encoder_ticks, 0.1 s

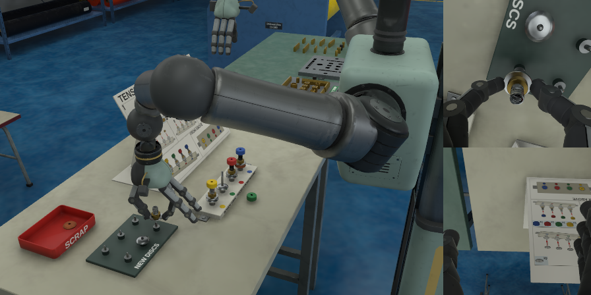R joints -26 146 27 84 -82 50 25, 528 -399 304, 0 0 -100, 0 100 0, 126, tips 0 -75 145, 23 74 147, 0 74 147, -23 74 147. L joints 117 35 -124 105 -68 18 -13, 520 209 55, -3 0 -100, 98 17 -3, 26, tips 0 23 145, 23 -96 135, 0 -20 146, -23 -96 135. Torso joints 671. Base. Camera 89 1028 701, 27 -84 -46, -95 -30 -1
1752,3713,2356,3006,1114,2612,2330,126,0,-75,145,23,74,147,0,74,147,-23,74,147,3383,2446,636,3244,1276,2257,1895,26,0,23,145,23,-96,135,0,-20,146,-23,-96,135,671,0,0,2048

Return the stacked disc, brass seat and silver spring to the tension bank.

1751,3712,2356,3007,1115,2611,2332,126,0,-75,145,23,74,147,0,74,147,-23,74,147,3422,2444,652,3247,1247,2296,1897,11,0,19,143,23,-91,138,0,-15,145,-23,-90,138,672,0,0,2048
